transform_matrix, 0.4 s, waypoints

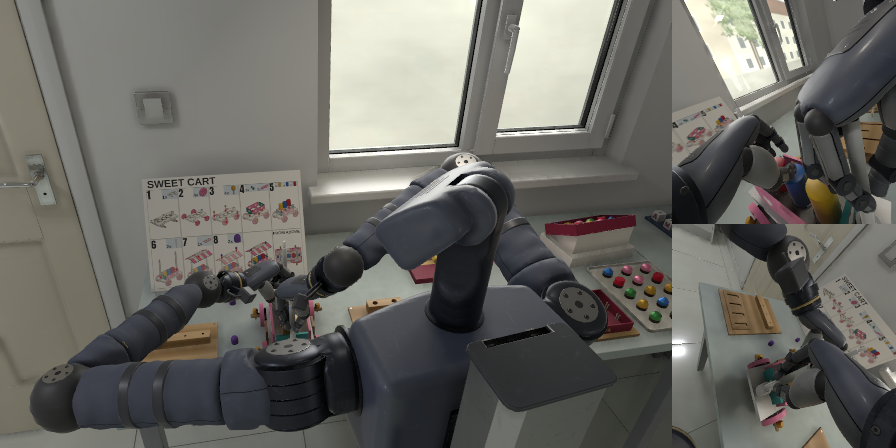R 362 160 144, 3 2 -100, 80 61 4, 2, tips 15 37 124, 24 53 125, 6 56 125, -10 43 56, -22 42 51. L 465 141 135, 3 -58 -81, -61 63 -48, 9, tips 16 -30 124, 15 -65 125, 7 -43 75, -10 -40 66, -22 -39 60. Base. Camera -391 323 868, 81 -27 -53, -30 -95 2
right matrix: -0.606 0.795 0.033 0.362 0.796 0.605 0.017 0.160 -0.006 0.037 -0.999 0.144; gripper: 0.002; thumb: 0.015 0.037 0.124; index: 0.024 0.053 0.125; middle: 0.006 0.056 0.125; ring: -0.010 0.043 0.056; little: -0.022 0.042 0.051
left matrix: -0.792 -0.610 0.031 0.465 -0.510 0.633 -0.583 0.141 0.336 -0.477 -0.812 0.135; gripper: 0.009; thumb: 0.016 -0.030 0.124; index: 0.015 -0.065 0.125; middle: 0.007 -0.043 0.075; ring: -0.010 -0.040 0.066; little: -0.022 -0.039 0.060
base: 0.000 0.000 0.000

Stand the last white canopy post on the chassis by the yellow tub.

right matrix: -0.604 0.796 0.035 0.364 0.797 0.604 0.018 0.160 -0.007 0.039 -0.999 0.153; gripper: 0.000; thumb: 0.015 0.040 0.123; index: 0.024 0.052 0.125; middle: 0.006 0.053 0.124; ring: -0.010 0.042 0.058; little: -0.021 0.041 0.053
left matrix: -0.791 -0.611 0.026 0.465 -0.509 0.634 -0.582 0.140 0.339 -0.474 -0.813 0.129; gripper: 0.024; thumb: 0.011 -0.016 0.126; ring: -0.010 -0.040 0.065; little: -0.021 -0.039 0.059
